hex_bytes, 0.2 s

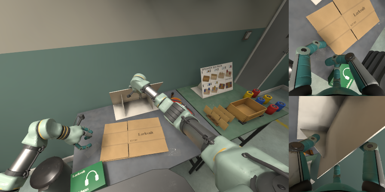R -47 529 696, -7 74 66, -27 -65 71, 75, tips 0 -57 147, 35 20 147, -34 20 147. L -292 593 336, 46 83 32, 88 -48 -1, 52, tips 0 -23 117, 35 -19 147, -34 -19 147. Base. Head -18 40. Camera 762, 0 65 76, 100 0 0

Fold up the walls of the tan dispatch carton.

7E98017FF800800800794800800800800800800800800800800800800800800800A1E8008017F0800800800800800800800800800800800
